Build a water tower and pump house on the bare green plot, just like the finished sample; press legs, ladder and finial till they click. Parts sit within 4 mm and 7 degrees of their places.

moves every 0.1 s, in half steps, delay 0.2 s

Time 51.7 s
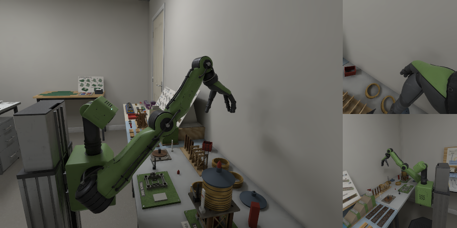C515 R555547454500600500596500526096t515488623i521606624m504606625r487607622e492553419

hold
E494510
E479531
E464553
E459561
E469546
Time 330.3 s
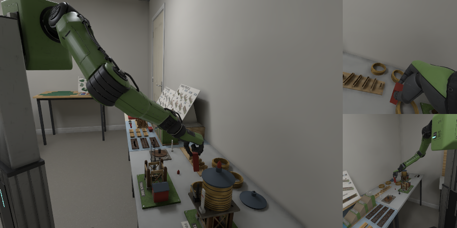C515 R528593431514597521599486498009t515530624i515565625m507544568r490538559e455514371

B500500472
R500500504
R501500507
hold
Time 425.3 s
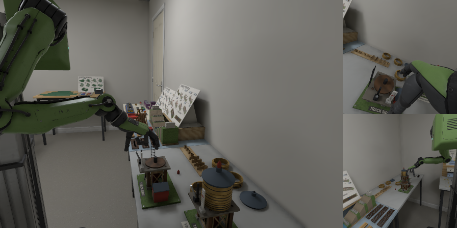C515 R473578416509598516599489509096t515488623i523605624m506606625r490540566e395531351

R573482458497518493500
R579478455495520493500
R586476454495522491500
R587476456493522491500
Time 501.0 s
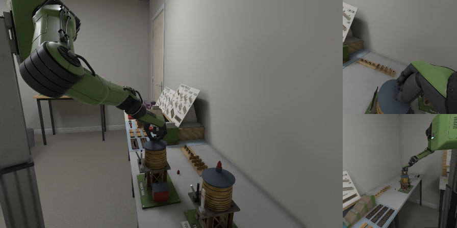C515 R485573430503597524598493517010t515529624i524553625m506555624r490543556e439503347

hold
R499506497
R502506496501502503500
hold
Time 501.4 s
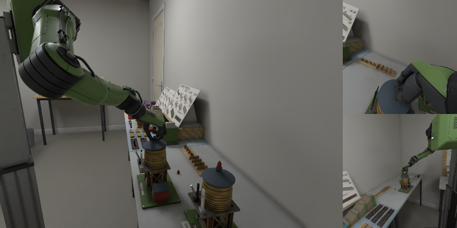C515 R485573430503597524598493518010t514529624i523553625m506555624r490543556e438504347

hold
R499494497497502501500
R499482497
R500482500499506502500t502511497i499493497
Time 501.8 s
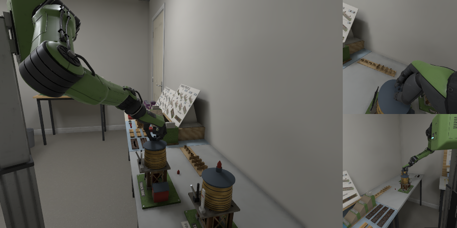C515 R485572430503597524598493517010t514529624i523553625m506555625r490543556e439503347

R499488497502512501500t503509499i499494498
R497492497502522501500
R498494495502528501500
R502498496504530502500t502509498r500500501
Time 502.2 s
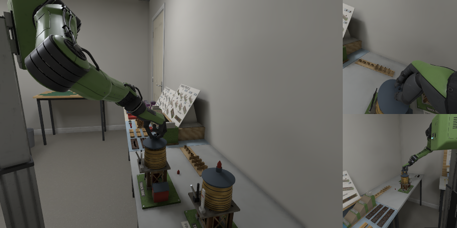C515 R485570429503597524599494511010t514529624i524553626m506556625r490543556e440502347

R504502500503530503500
R504504502503524503500
R503504503501518503500
hold
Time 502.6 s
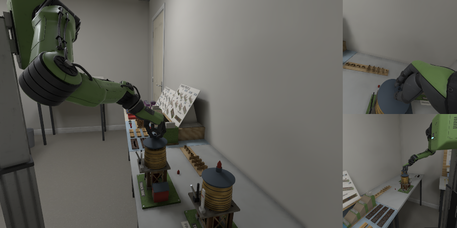C515 R485570429507597525599496489010t514529625i524554626m506556625r490543557e433512350

hold
R501500498
hold
hold
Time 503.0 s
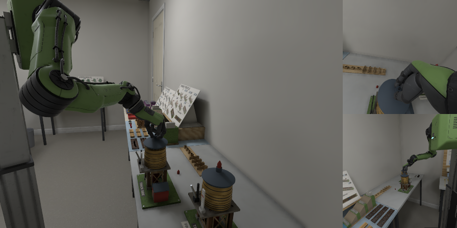C515 R486570429508597524599496484010t514529625i524554626m506556625r490543557e432515352

R499502502496496498500
R498504504494492500500
R500506504492490499500
R500506504490492498500
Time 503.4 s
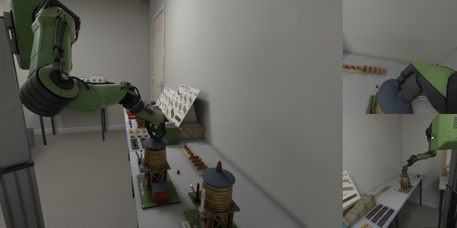C515 R486571429507597523599496486010t514529625i524554626m506556625r490543557e431516352

R501508503492492499500
R501510503496492500500
R500512500498494499500
R498512499500494500500
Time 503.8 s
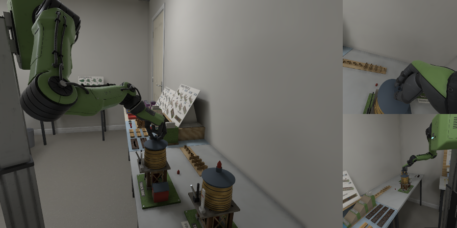C515 R486572430506598517600495493010t514530625i524554626m506556625r490543557e430519354

Rt503509498i498492497
Ri497491496r500500499
Rt502509497i497490496m500495499
R501508498i497491496
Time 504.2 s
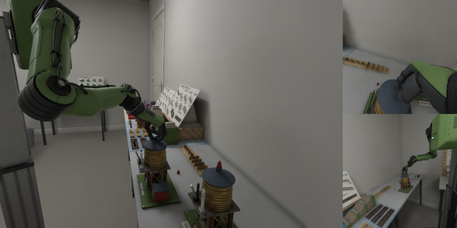C515 R486573430506598518600494496010t515531624i525555626m506557625r490543557e429518353

hold
Rm500496499
hold
R501506498
R503504499500504500500
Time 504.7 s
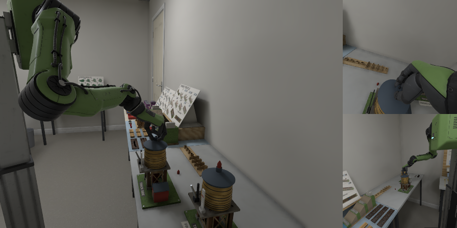C515 R486573430506598518600494496010t515531624i524555626m506557625r490543556e430518353

R504504500i498490496m500496499
R505502498500504500500
R503504499
R503506499500500500500
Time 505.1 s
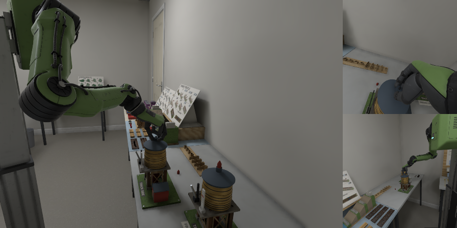C515 R486573429506598517600495494010t515530624i524553625m506556625r490543556e429519354

R500506500500498500500
R500506500500498500500
R500506500
hold
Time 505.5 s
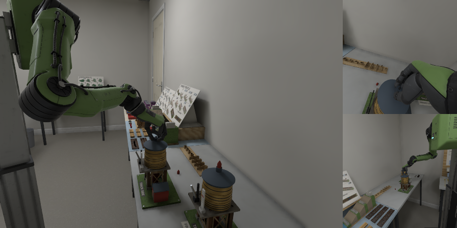C515 R486573430506598517600495495010t515529624i524553625m506555625r490543556e429519354

Rt503512497i497492497
hold
Rt502509498i498494498m500498500
Rt500503499i500498499m500499500
